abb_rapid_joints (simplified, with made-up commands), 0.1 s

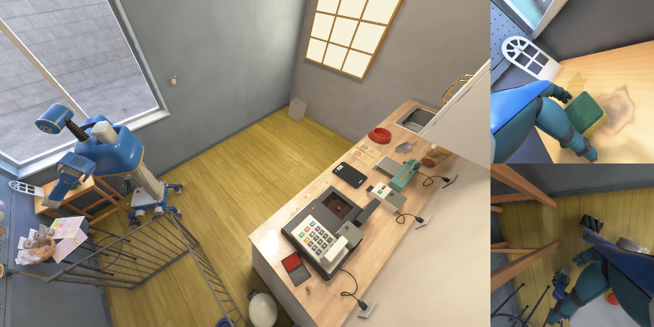R joints -15 6 -19 51 -111 29 -118, 244 -79 389, 32 89 -33, -2 -34 -94, 96, tips 15 -12 123, 21 106 124, 4 106 125. L joints 49 31 -77 104 15 -79 88, 511 4 725, 3 0 -100, -100 1 -3, 96, tips 15 13 123, 21 -105 124, 4 -107 125. Torso joints 565. Base. Camera -989 1154 2100, -8 -61 -79, -98 18 -3
T_ROB_R: MoveAbsJ [-14.6,5.9,-18.7,50.6,-111.4,28.8,-118.3], v10, fine, tool0;
T_ROB_R: g_MoveTo 96.0;
T_ROB_R: Set_thumb [15.1,-12.0,123.1];
T_ROB_R: Set_index [21.2,105.7,124.2];
T_ROB_R: Set_middle [4.1,106.3,125.3];
T_ROB_L: MoveAbsJ [49.2,31.3,-76.6,104.3,14.9,-79.1,87.8], v10, fine, tool0;
T_ROB_L: g_MoveTo 96.0;
T_ROB_L: Set_thumb [15.0,12.7,122.8];
T_ROB_L: Set_index [21.4,-105.5,124.2];
T_ROB_L: Set_middle [3.7,-107.0,125.4];
Set_torso [565.4];
Set_base [0.0,0.0,0.0];

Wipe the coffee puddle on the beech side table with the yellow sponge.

T_ROB_R: MoveAbsJ [-14.6,5.9,-18.7,50.6,-111.3,28.8,-118.4], v10, fine, tool0;
T_ROB_R: Set_thumb [15.0,-12.0,123.1];
T_ROB_R: Set_index [21.2,105.6,124.3];
T_ROB_L: MoveAbsJ [49.8,32.0,-75.7,106.1,15.9,-80.5,87.3], v80, fine, tool0;
T_ROB_L: Set_thumb [15.0,13.2,122.6];
T_ROB_L: Set_index [21.3,-106.1,124.3];
T_ROB_L: Set_middle [3.7,-106.0,125.4];
Set_base [0.1,0.0,0.0];
